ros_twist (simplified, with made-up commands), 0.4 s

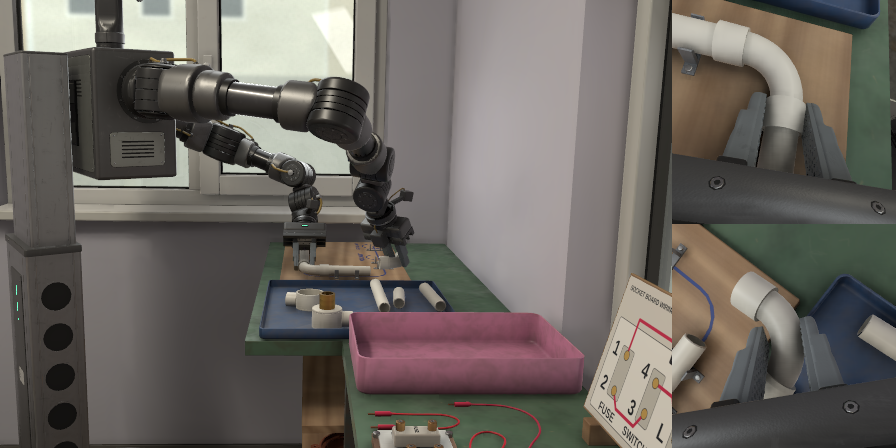R 590 -389 73, 52 16 -84, 29 -96 0, 27. L 470 -164 30, -40 -63 -67, -85 53 1, 29. Base. Camera -471 -1661 437, 56 81 -17, 82 -57 2

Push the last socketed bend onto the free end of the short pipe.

right_twist: {linear: {x: 0.082, y: 0.150, z: -0.009}, angular: {x: 0.00, y: 0.00, z: -0.15}}
right_gripper: {position: 0.000}
left_twist: {linear: {x: 0.000, y: 0.000, z: 0.000}, angular: {x: 0.00, y: 0.00, z: 0.00}}
left_gripper: {position: 0.000}
cmd_vel: {linear: {x: 0.000, y: 0.000}, angular: {z: 0.000}}
